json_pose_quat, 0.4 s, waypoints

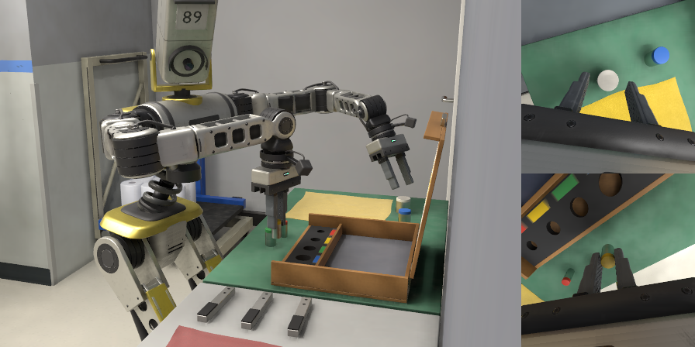R 421 -146 76, 0 0 -100, -7 -100 0, 19. L 528 285 79, 48 -12 -87, -24 -97 0, 52. Base. Camera 1062 -1149 485, -54 80 -25, 83 56 0
{"right": {"position": [0.421, -0.146, 0.076], "rotation": [0.002, 0.999, -0.037, 0.001], "gripper": 0.019}, "left": {"position": [0.528, 0.285, 0.079], "rotation": [0.031, 0.959, -0.117, 0.255], "gripper": 0.052}, "base": [0.000, 0.000, 0.000]}

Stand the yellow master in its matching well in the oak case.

{"right": {"position": [0.462, -0.081, 0.073], "rotation": [-0.003, 0.999, -0.044, 0.000], "gripper": 0.000}, "left": {"position": [0.527, 0.285, 0.079], "rotation": [0.031, 0.960, -0.117, 0.254]}}
